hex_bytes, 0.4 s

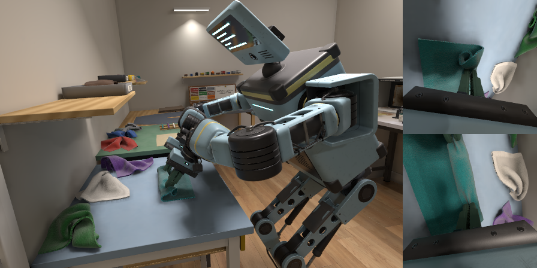R -158 368 883, -52 79 -32, -79 -59 -16, 3. L -130 368 742, -59 81 0, -80 -59 -16, 4. Base. Camera 1162, -1 25 97, 100 5 0

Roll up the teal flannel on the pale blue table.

7E889887A7EE7FD7FAFFF8128A08657F0802801FFF800800800
